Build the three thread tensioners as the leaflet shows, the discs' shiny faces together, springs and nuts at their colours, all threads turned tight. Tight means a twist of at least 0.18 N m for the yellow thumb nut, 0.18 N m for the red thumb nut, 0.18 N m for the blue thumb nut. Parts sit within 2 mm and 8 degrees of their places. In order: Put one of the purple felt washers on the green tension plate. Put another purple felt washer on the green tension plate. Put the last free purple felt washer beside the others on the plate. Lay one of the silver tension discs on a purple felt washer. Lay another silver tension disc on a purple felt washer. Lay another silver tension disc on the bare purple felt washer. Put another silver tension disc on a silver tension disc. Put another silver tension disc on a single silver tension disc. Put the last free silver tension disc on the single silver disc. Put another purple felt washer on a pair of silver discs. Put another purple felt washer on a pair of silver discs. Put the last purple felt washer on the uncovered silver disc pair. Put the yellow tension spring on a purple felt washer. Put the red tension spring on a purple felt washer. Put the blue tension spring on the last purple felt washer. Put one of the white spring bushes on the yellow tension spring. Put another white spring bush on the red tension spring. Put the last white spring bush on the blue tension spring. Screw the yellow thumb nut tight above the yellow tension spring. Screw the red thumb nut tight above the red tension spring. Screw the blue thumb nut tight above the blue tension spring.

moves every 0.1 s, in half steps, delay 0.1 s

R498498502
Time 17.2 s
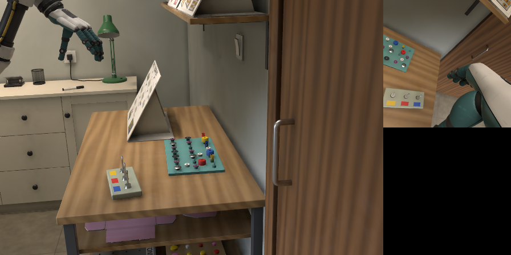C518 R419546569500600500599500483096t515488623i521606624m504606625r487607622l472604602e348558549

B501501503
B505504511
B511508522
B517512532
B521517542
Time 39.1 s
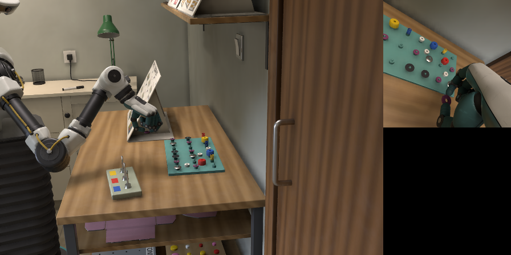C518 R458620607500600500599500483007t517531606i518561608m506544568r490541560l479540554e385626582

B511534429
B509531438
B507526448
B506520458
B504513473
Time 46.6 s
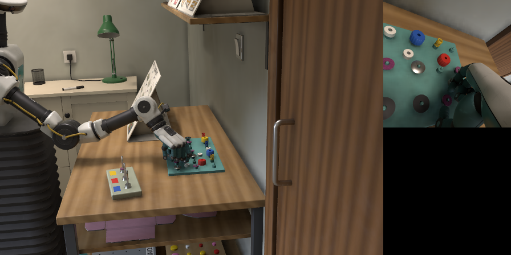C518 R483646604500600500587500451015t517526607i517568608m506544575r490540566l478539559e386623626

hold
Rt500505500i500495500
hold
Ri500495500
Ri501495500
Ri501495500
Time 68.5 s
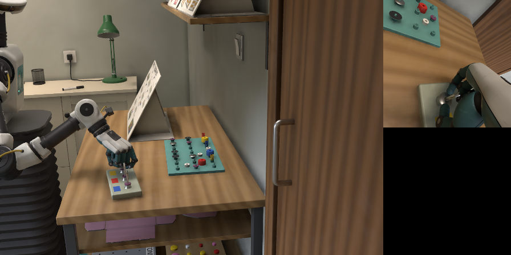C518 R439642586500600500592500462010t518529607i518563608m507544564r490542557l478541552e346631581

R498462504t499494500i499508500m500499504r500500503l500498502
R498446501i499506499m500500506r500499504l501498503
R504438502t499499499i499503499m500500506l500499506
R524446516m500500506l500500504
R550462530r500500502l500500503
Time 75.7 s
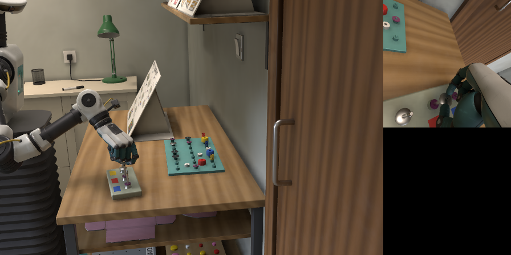C518 R443633571500600500586500449010t517529607i518562609m507545564r490542557l478541552e350620572

hold
hold
R498512501
R498526501
R498536501
R498534501
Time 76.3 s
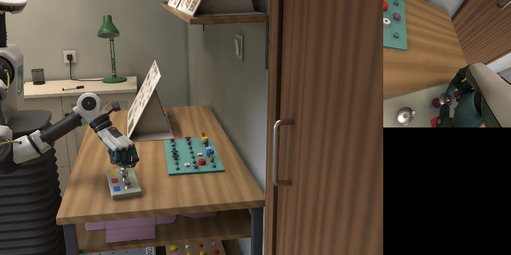C518 R443636571500600500586500449010t517529607i518562609m507545564r490542558l478541552e349621573

R499526503
R497516502
hold
R498498501
hold
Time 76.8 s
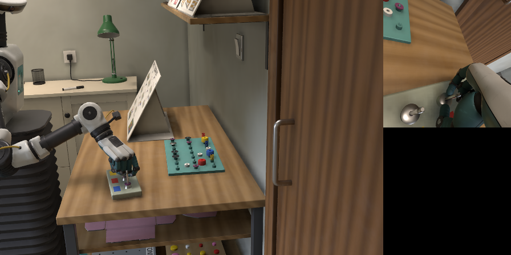C518 R443642571500600500586500449010t517529607i518562609m507545564r490542558l478541552e347624574

hold
R498496501i501496498
Rt500501499i500498499
Rt500499500i500501500
R499492503t500496500i500503500
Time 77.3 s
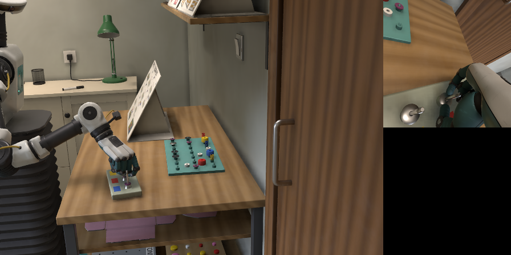C518 R443642571500600500586500449010t517529607i518562609m507545564r490542558l478541552e347624574

R498478501t499494500i499506500
R499460503i498510499m500499504r500498503l500499503
R498444501i499507499m500500506r500497504l500499504
R499438506i500503500m500500506r500499506l500499503
R504446518500490500500m500500506l500500502
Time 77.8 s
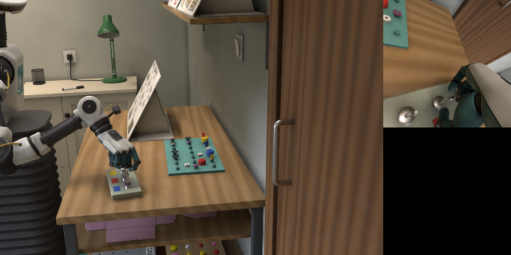C518 R443636571500600500586500449020t516523607i517571608m507544567r490540560l478540555e349621573

R513464536500480500500i500499500r500501503l500500502
R524480561500470500500m500499503r500500502
R535490582500464500500r500500502l500500502
R542496597500464500500
R542502601500468500500l501500501
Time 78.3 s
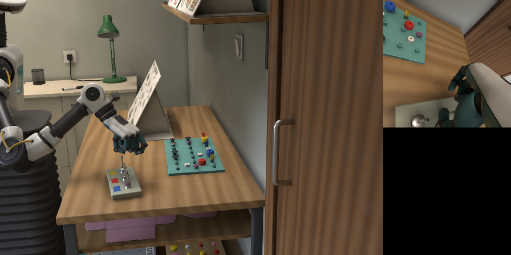C518 R448628582500600500594500467020t516523607i517571608m507543574r490540565l478540558e359625582

R543506603499470498500l501500501
R542508601499472498500
R541508599500474500500l500499501
R542510601500474500500
R542512601500474500500
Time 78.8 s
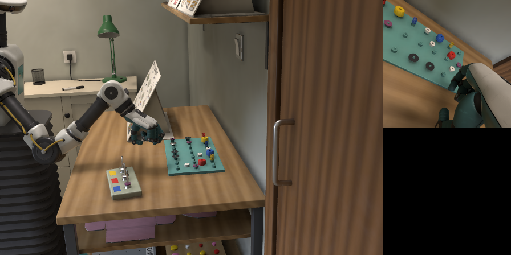C518 R460630609500600500600500494019t516523607i517571608m507543574r490541566l479539559e374631613

R542514601499474498500
R542514601501472497500
R542516601502470499500
R541518599500470500500
R538518594499470498500
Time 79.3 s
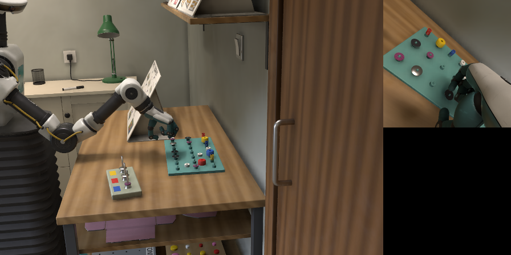C518 R472635636500600500598500519019t516523607i517571608m507543574r490541566l478539560e382628635

R530514574501474497500
R518508548502482499500
R507502522
R501498509
R498498501499500498500
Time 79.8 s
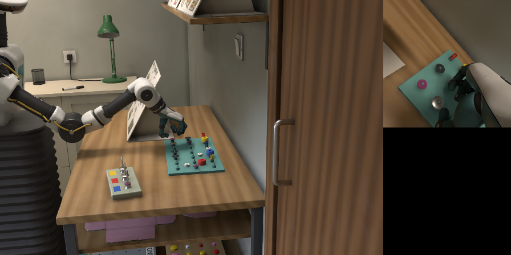C518 R479639652499600500593501538019t516523607i517571608m507543574r490541566l478539560e385622644

hold
hold
R498514501
R498532501
R498534501
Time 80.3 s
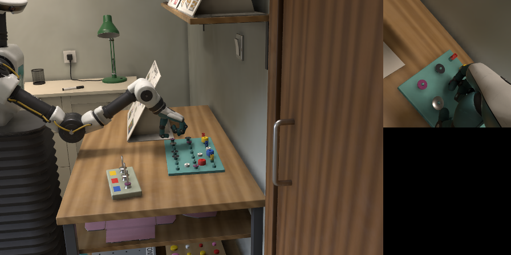C518 R479640652500600500593500538019t516523607i517571608m507543574r490541566l478539560e385623644

R498522501
R497510502
hold
hold
hold
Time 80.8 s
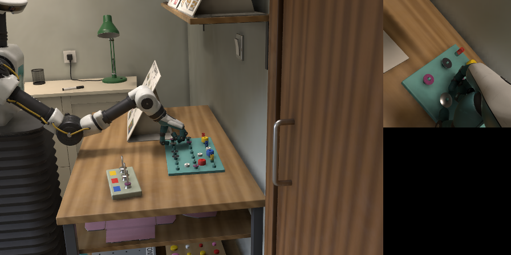C518 R479646652500600500593500538019t516523607i517571608m507543574r490541566l478539560e383625644

R498496501t501505500i501495500
hold
Ri501495500
Ri500495500
Rt500501499i500495500
Rt499497499i500495500
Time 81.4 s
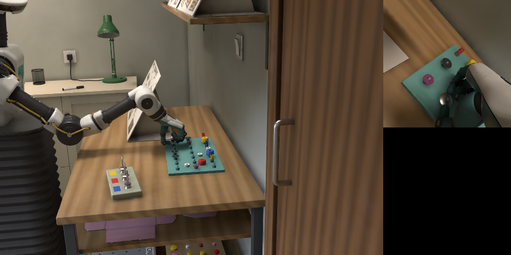C518 R479646652500600500593500538011t517528607i518564608m507543574r490541566l478539560e383625644

Rt500499500i500499500
Rt500502499i500498498m500500499r500500499l500500499
Rt501504499i501497498m500500497r500500497l501500497
Rt501504499i501496498
Ri501495498m500500497r500500497l501501497
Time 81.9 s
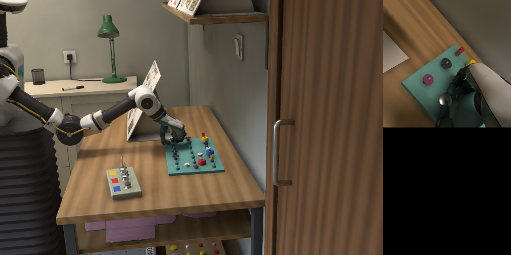C518 R479646652500600500593500538010t518528606i518563608m507543572r490541564l479539558e383625644

Rm500500497r500500497l501501497
R498494501t499503498m500500497
R498486501m500500497r500500497l500500498
R495476496500502500500
R492470486500510500500m500500497r499501498l500501498
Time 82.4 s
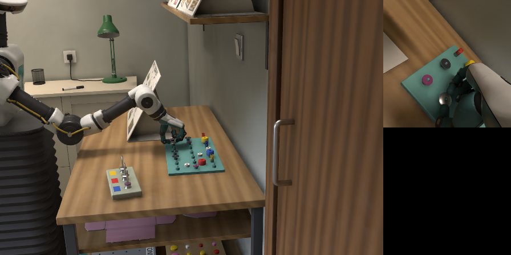C518 R479645652500600500593500538010t518528607i518563608m507543568r491540560l479540554e383624644

R485468465500520500500
R477464437500530500500
R469466413500534500500m500501499r500501499l500501499
R464468402500534500500
R464472397500532500500
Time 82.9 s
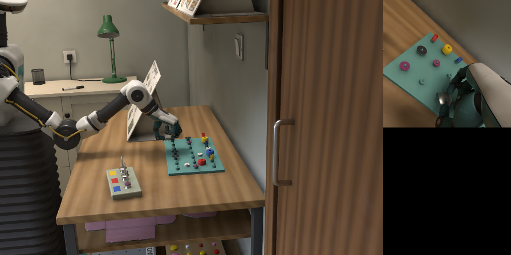C518 R474637637500600500599500516010t518528607i518563608m507544565r490542558l479541552e382627638

R463474396500530500500
R464478397498526501500
R463480396498526501500
R463480396500526500500
R461484397500524500500
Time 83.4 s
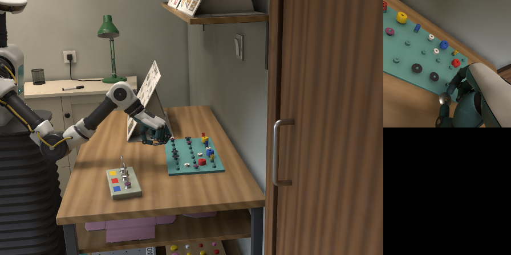C518 R465632608500600500599500490010t518528607i518563608m507544565r490542558l478541552e377630618

R460484395499524503500
R462486394499526503500
R463488396500526500500
R463492396500528500500
R461494397500530500500
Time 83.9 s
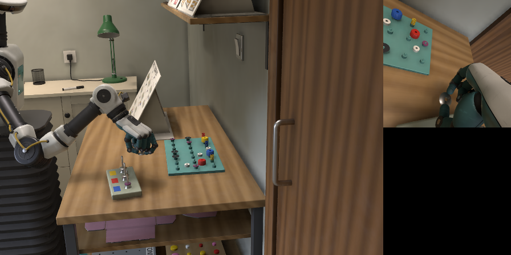C518 R455629580500600500594500467010t518528607i518563608m507544565r490542558l478541552e367626590

R461496397500532500500
R467500410499528498500
R476502435499522498500
R487502464500512500500
R494498487
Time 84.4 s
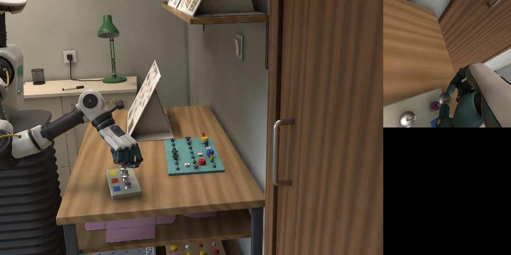C518 R447630557500600500583500445010t518528607i518563608m507544565r490542558l478541552e352614568

R497496499498502501500
hold
hold
hold
R497500499
R497506499
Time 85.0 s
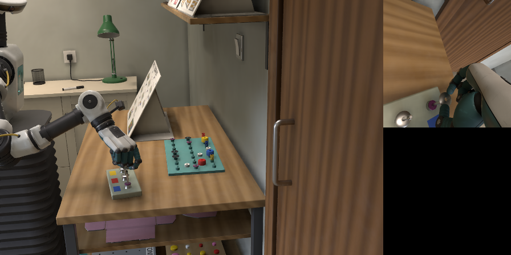C518 R447630556499600500583500444010t518528607i518563608m507544565r490542558l478541552e352613568

R496510500
R497510502
R498504501
R498500501
hold
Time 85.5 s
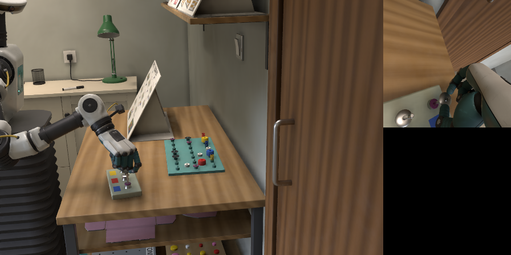C518 R447633556499600500583500444010t518528607i518563608m507544565r490542558l478541552e351614568

hold
R499510503
R499526503
R497536502
R496534500
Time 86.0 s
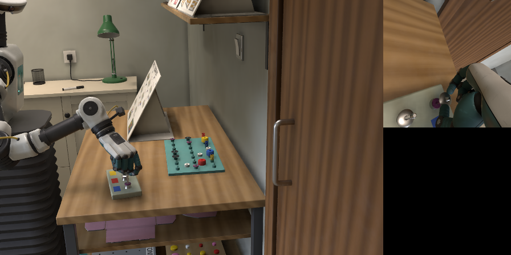C518 R447636556499600500583501444010t518528607i518563608m507544565r490542558l478541552e350616569

R498524501
R499514503
R498504501
hold
hold
